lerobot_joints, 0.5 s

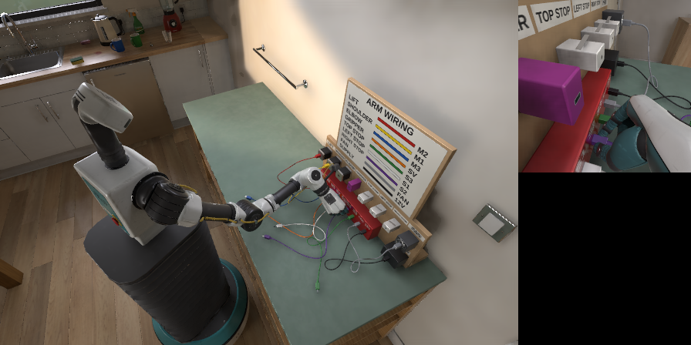R joints 39 15 52 -36 -80 128, 577 -514 48, 47 -28 -84, -52 -86 0, 0, tips 15 36 124, 16 58 126, 7 45 63, -10 43 55, -22 42 51. Torso joints 350. Base. Camera -168 -726 1039, 51 47 -72, 63 -77 -6
{"j1.pos": 39.5, "j2.pos": 14.7, "j3.pos": 52.1, "j4.pos": -35.8, "j5.pos": -80.0, "j6.pos": 127.6, "grip.pos": 0, "thumb_x.pos": 14.7, "thumb_y.pos": 36.4, "thumb_z.pos": 124.0, "index_x.pos": 15.7, "index_y.pos": 57.7, "index_z.pos": 125.9, "middle_x.pos": 6.8, "middle_y.pos": 44.7, "middle_z.pos": 62.9, "ring_x.pos": -10.0, "ring_y.pos": 43.3, "ring_z.pos": 55.4, "little_x.pos": -21.7, "little_y.pos": 41.8, "little_z.pos": 50.8, "t1.pos": 349.6, "forward.pos": 0.0, "left.pos": 0.0, "turn_left.pos": 0.0}

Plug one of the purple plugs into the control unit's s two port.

{"j1.pos": 38.5, "j2.pos": 14.6, "j3.pos": 53.9, "j4.pos": -35.6, "j5.pos": -80.3, "j6.pos": 127.4, "grip.pos": 8, "thumb_x.pos": 14.6, "thumb_y.pos": 29.0, "thumb_z.pos": 124.1, "index_x.pos": 15.0, "index_y.pos": 64.5, "index_z.pos": 125.8, "middle_x.pos": 6.8, "middle_y.pos": 44.7, "middle_z.pos": 64.0, "ring_x.pos": -10.1, "ring_y.pos": 42.8, "ring_z.pos": 56.3, "little_x.pos": -21.2, "little_y.pos": 41.8, "little_z.pos": 51.1, "t1.pos": 349.5, "forward.pos": 0.3, "left.pos": -0.1, "turn_left.pos": 0.0}
